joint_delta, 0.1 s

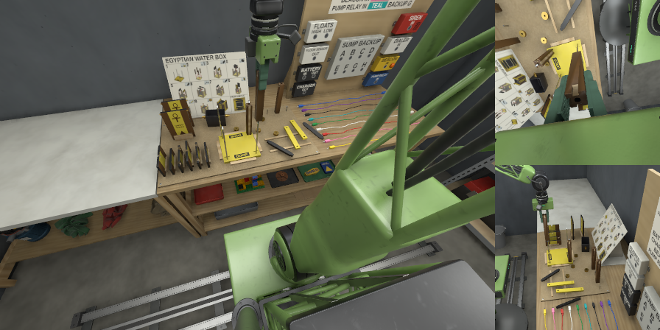R joints -2 -3 123 0 60 91, 486 13 328, 0 0 -100, -100 -1 0, 23. Torso joints 546. Camera 11 176 599, 57 -15 -81, -25 -97 0

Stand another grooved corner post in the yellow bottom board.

R500503509500487500489
